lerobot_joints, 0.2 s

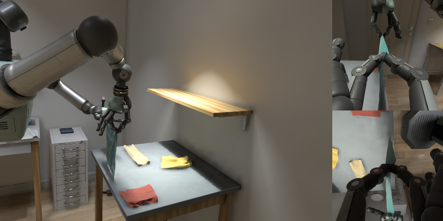R joints 127 32 -110 116 -70 30 -8, 456 -101 255, -1 10 -99, -100 -6 1, 0, tips 0 -6 145, 23 77 145, 0 7 148, -23 78 145. L joints 74 72 -108 111 19 58 163, 444 133 244, -5 -99 13, -100 5 1, 0, tips 0 3 143, 23 -78 145, 0 -7 149, -23 -87 141. Torso joints 702. Base. Camera 227 -1034 560, 42 88 -22, 91 -41 7
{"right_j1.pos": 127.5, "right_j2.pos": 31.7, "right_j3.pos": -110.0, "right_j4.pos": 116.3, "right_j5.pos": -69.9, "right_j6.pos": 29.7, "right_j7.pos": -7.9, "right_grip.pos": 0, "right_thumb_x.pos": 0.0, "right_thumb_y.pos": -5.7, "right_thumb_z.pos": 144.6, "right_index_x.pos": 23.0, "right_index_y.pos": 77.5, "right_index_z.pos": 145.0, "right_middle_x.pos": 0.0, "right_middle_y.pos": 7.0, "right_middle_z.pos": 147.9, "right_ring_x.pos": -23.0, "right_ring_y.pos": 77.6, "right_ring_z.pos": 145.4, "left_j1.pos": 73.9, "left_j2.pos": 72.0, "left_j3.pos": -107.6, "left_j4.pos": 110.6, "left_j5.pos": 19.1, "left_j6.pos": 57.5, "left_j7.pos": 163.0, "left_grip.pos": 0, "left_thumb_x.pos": 0.0, "left_thumb_y.pos": 3.1, "left_thumb_z.pos": 142.6, "left_index_x.pos": 23.0, "left_index_y.pos": -77.8, "left_index_z.pos": 145.0, "left_middle_x.pos": 0.0, "left_middle_y.pos": -7.4, "left_middle_z.pos": 149.4, "left_ring_x.pos": -23.0, "left_ring_y.pos": -87.5, "left_ring_z.pos": 141.1, "t1.pos": 702.0, "forward.pos": 0.0, "left.pos": 0.0, "turn_left.pos": 0.0}

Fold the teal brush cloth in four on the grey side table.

{"right_j1.pos": 125.7, "right_j2.pos": 31.0, "right_j3.pos": -111.0, "right_j4.pos": 115.0, "right_j5.pos": -69.1, "right_j6.pos": 27.6, "right_j7.pos": -8.8, "right_grip.pos": 0, "right_thumb_x.pos": 0.0, "right_thumb_y.pos": 19.4, "right_thumb_z.pos": 129.1, "right_index_x.pos": 23.0, "right_index_y.pos": 77.6, "right_index_z.pos": 145.0, "right_middle_x.pos": 0.0, "right_middle_y.pos": -33.4, "right_middle_z.pos": 119.2, "right_ring_x.pos": -23.0, "right_ring_y.pos": 77.2, "right_ring_z.pos": 145.6, "left_j1.pos": 72.0, "left_j2.pos": 69.7, "left_j3.pos": -107.1, "left_j4.pos": 107.3, "left_j5.pos": 20.4, "left_j6.pos": 58.5, "left_j7.pos": 163.0, "left_grip.pos": 0, "left_thumb_x.pos": 0.0, "left_thumb_y.pos": -18.1, "left_thumb_z.pos": 129.9, "left_index_x.pos": 23.0, "left_index_y.pos": -78.3, "left_index_z.pos": 145.2, "left_middle_x.pos": 0.0, "left_middle_y.pos": 34.9, "left_middle_z.pos": 118.1, "left_ring_x.pos": -23.0, "left_ring_y.pos": -90.0, "left_ring_z.pos": 139.7, "t1.pos": 702.0, "forward.pos": -0.1, "left.pos": 0.1, "turn_left.pos": 0.0}
